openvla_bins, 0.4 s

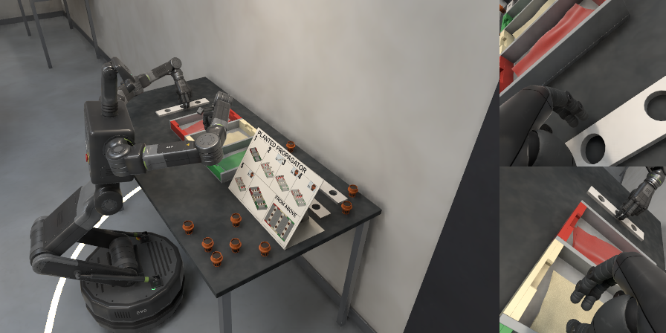R -181 -164 1954, 0 81 59, -54 -50 68, 16, tips 15 31 124, 24 62 125, 6 62 125, -10 40 66, -21 39 60. L -385 -360 2415, 0 81 59, -54 -50 68, 64, tips 15 -8 125, 23 -87 126, 6 -87 125, -10 -40 66, -22 -39 60. Base. Camera 1157, 1 -81 -59

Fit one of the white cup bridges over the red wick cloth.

128 128 128 128 128 128 44 128 128 128 128 128 128 128 128 128 128 128 128 128 128 128 128 133 132 128 128 128 182 128 128 128 128 128 128 128 128 128 128 128 128 128 128 128 128 128 128
